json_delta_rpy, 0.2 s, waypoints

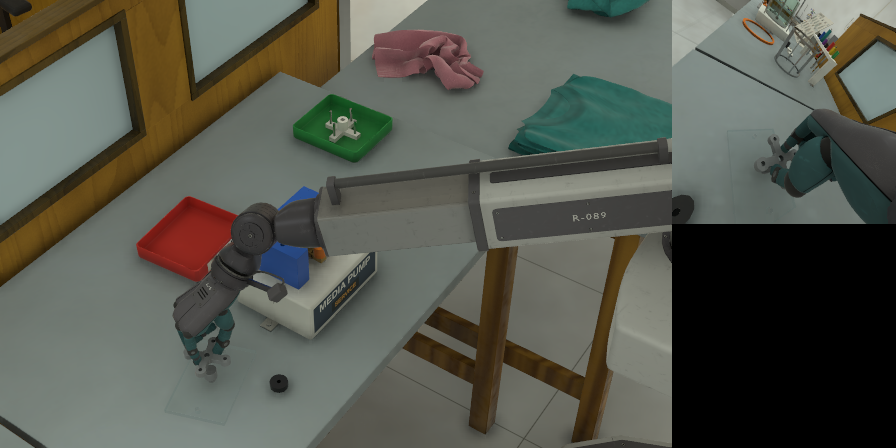R 668 426 69, 0 0 -100, 43 90 0, 2, tips 15 32 121, 16 65 122, 7 33 70, -8 29 64, -17 31 56. Base. Camera -139 1199 1337, 43 -60 -67, -82 -57 -2

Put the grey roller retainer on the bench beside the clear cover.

{"arm": {"position": {"x": -0.5, "y": -0.2, "z": -7.7}, "rotation": {"roll": -0.2, "pitch": 0.0, "yaw": 0.0}, "grip": 0.00, "thumb": {"thumb_x": 1.0, "thumb_y": 9.6, "thumb_z": -3.2}, "index": {"index_x": 1.2, "index_y": -8.3, "index_z": -1.9}, "middle": {"middle_x": -0.1, "middle_y": -0.3, "middle_z": 0.1}, "ring": {"ring_x": -0.2, "ring_y": 0.3, "ring_z": -1.4}, "little": {"little_x": 0.6, "little_y": 0.0, "little_z": 0.7}}, "base": {"forward": 0.0, "left": 0.1, "turn_left": 0.0}}
